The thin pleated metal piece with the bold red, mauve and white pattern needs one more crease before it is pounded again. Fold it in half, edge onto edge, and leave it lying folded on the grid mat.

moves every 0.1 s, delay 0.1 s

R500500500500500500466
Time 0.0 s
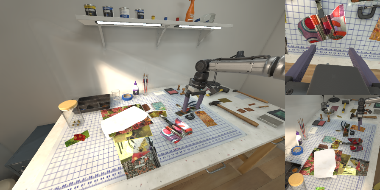C530 R569588359500600500596500529080e603519294

R495503497500498500500
R487507493500495500500
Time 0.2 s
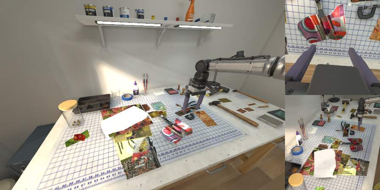C530 R569588359500600500596500530073e603519294

R477514489500491500500
R469520485500486500500
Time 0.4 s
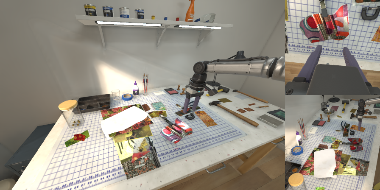C530 R565590357500600500594500534046e602519294

R467524483500484501500
R469525484499484501500
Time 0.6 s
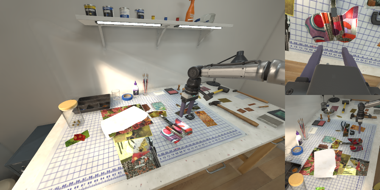C530 R558595353500600500589500545046e600520294

R472525486499484501500
R476525487500484501500
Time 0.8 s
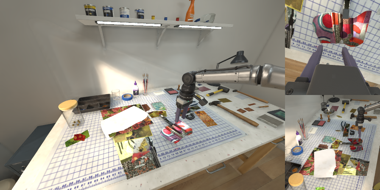C530 R551600350500600499583501556046e596521294

R479526489500483501500
R482526491500483500500
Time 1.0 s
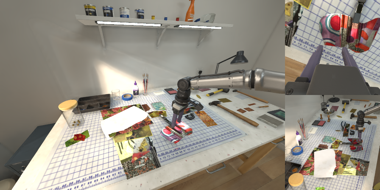C530 R546606347499600499575501566046e593522294

R487527493500484500500
R490527495500484501500
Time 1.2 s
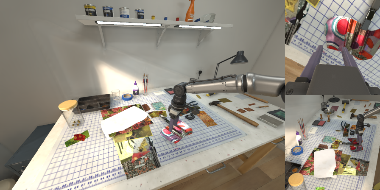C530 R543612345500600499566501575046e590524295

R493525497500488501500
R496522498500494500500
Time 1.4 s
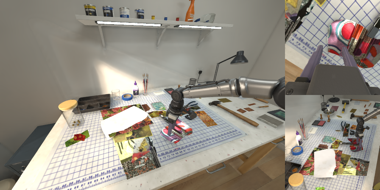C530 R541618344499600499557501582046e588526296

R498515499
hold
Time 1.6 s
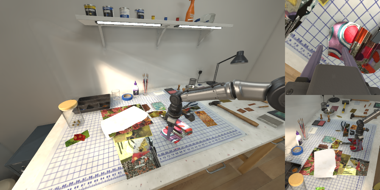C530 R540622344499600499554501584046e587527297

hold
hold
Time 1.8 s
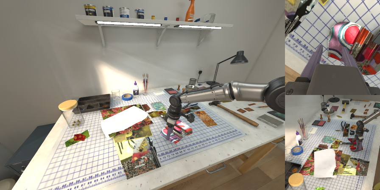C530 R540623344499600499554501584046e586528298

hold
R499509503
R498519506
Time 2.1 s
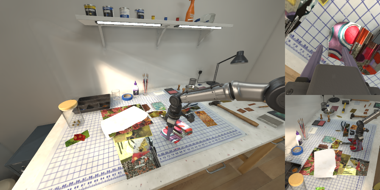C530 R540623344499600499554501584046e586528298

R499522505
R499519502
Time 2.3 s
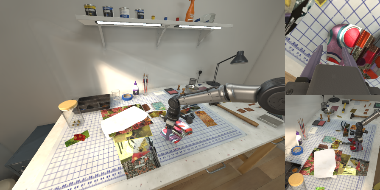C530 R539628345499600499555501584046e585529299

R500513500
R500507499
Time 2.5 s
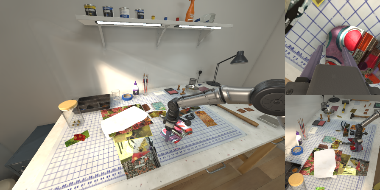C530 R539632345499600499555501584046e583531301

R500503500
hold
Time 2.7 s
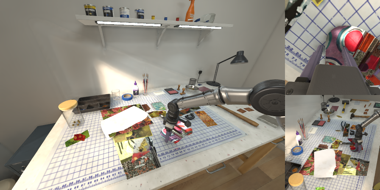C530 R539633345499600499555501584046e583532301

hold
R501502497
R502502494
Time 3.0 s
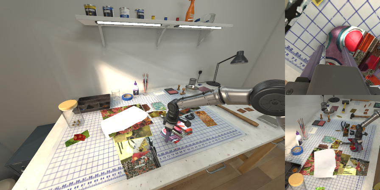C530 R539633345499600499555501584046e583531301

R504502489
R506502484
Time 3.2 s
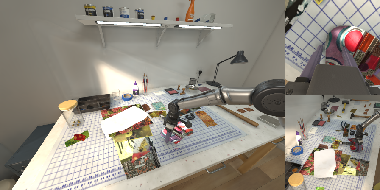C530 R540633344499600500555501584046e583531301

R506502485499500500500
R505502488
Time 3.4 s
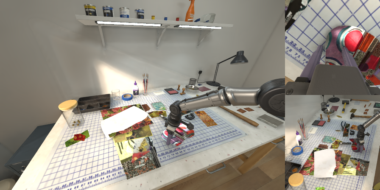C530 R541633341499600500554501584046e584530299

R503502493
hold
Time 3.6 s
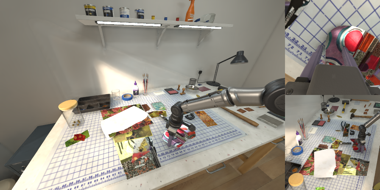C530 R542633339499600499554501584046e585529297

R501502498
hold
R500502499499500500494
hold
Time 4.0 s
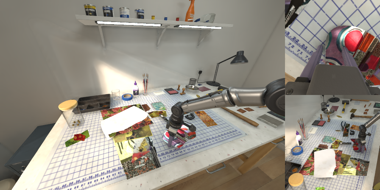C530 R542633338499600499554501584046e585529297

R501502499499500500494
hold
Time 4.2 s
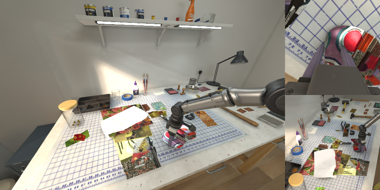C530 R542633338499600499554501584041e585529297

R501502499500500500494
hold
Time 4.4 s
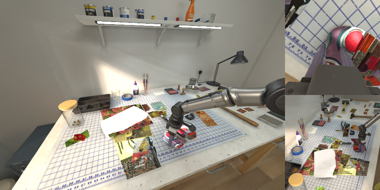C530 R542633338499600499554501584035e585529297

R500502499499500500494
hold
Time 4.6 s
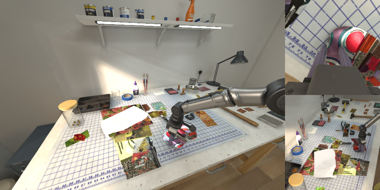C530 R542633338499600499554501584030e586528297

R501502500499500500494
hold
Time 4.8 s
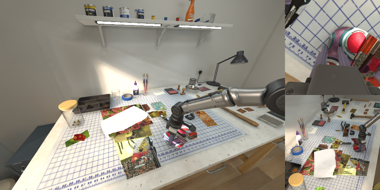C530 R542633338499600499554502584025e585529297

R501502500500500500494
hold
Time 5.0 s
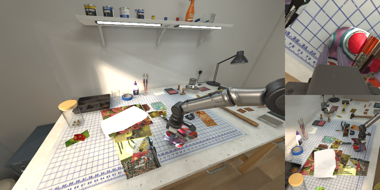C530 R542633338499600499554502584020e586529297

R500502499500500500495
hold
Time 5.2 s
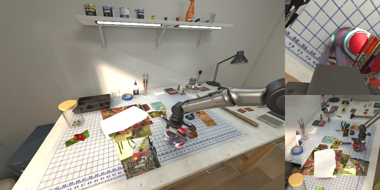C530 R542633338499600499554502584015e586528297

R500502500499500500497
hold
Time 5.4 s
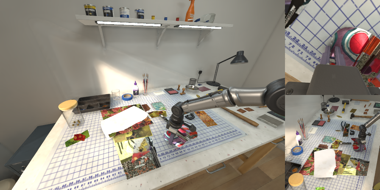C530 R542633338499600499555501584010e586528297

R501502500500500500497
hold
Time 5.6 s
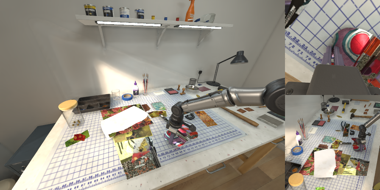C530 R542633338499600498554502584005e585529297

hold
hold
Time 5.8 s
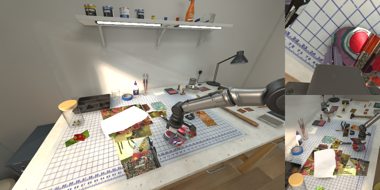C530 R542633338498600499554502584001e586528297

hold
R501490499498500504500
R502476498496500509500
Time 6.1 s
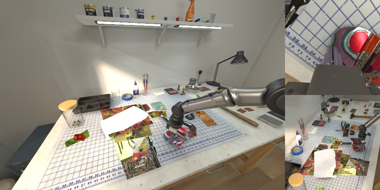C530 R542633338498600498554503584001e586528297

R505461495495500514500
R508453491493500517500
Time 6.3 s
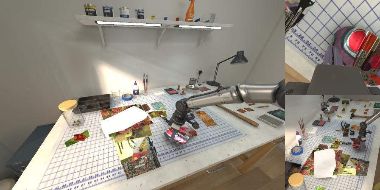C530 R543626338489599495554510584001e590526295

R511450490492500519500
R515452490490501520500
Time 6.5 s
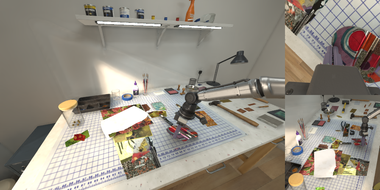C530 R545615336475596490552522583001e597522291

R517455491487501520500
R517459494486499521500
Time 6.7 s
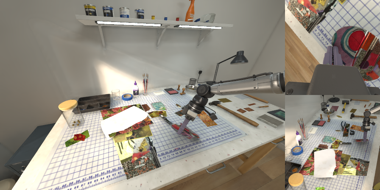C530 R549604333461590482548537580001e605518287

R517464498485499522500
R517468502485499522500
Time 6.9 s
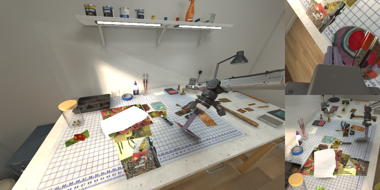C530 R552596332447580473540552575001e610517286

R517472508485499522500
R516475512484500522500
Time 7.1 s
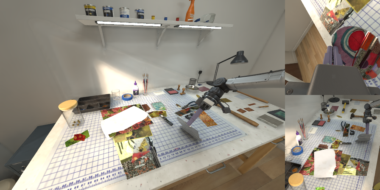C530 R556589333434566464530567569001e613518289

R515480514485500522500
R515484515486499521500
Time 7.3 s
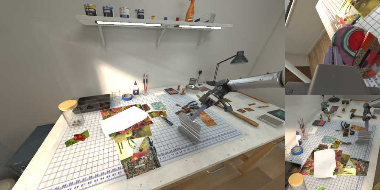C530 R560583337424549457517578560001e615520296

R515489514487499520500
R514493513488499518500
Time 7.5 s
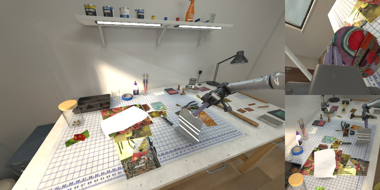C530 R563580340418532452504586551001e617524304

R512497512489500516500
R511500511490500514500
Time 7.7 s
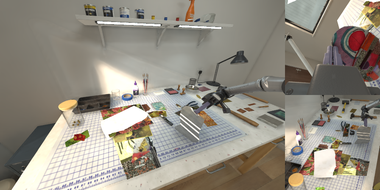C530 R566579343415517450492590544001e619528311

R510503510492499511500
R510506510494499507500
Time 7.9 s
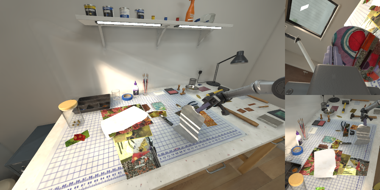C530 R569579345414504449483591537001e621532317

R511507510499501499500
R512507510505504492500
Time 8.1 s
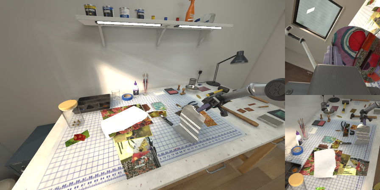C530 R571581347414499449479592533001e622536321

R511505509508506487500
R509503507508507485500
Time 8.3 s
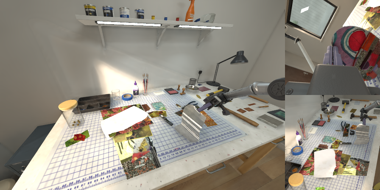C530 R574582350413509452488591539001e624535321

R509502506508507485500
R508502505509507485500
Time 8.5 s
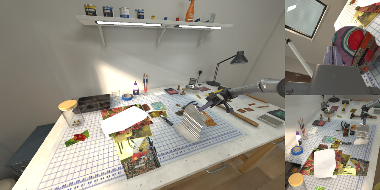C530 R576582351412522458501589545001e625532317

R506502504509507485500
R503501503508507486500
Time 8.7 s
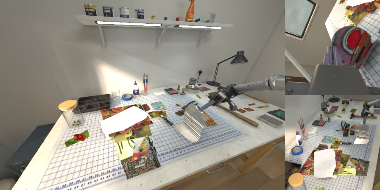C530 R577583352413535464513585551001e625528312

R500502502508507485500
R497504500508506484500
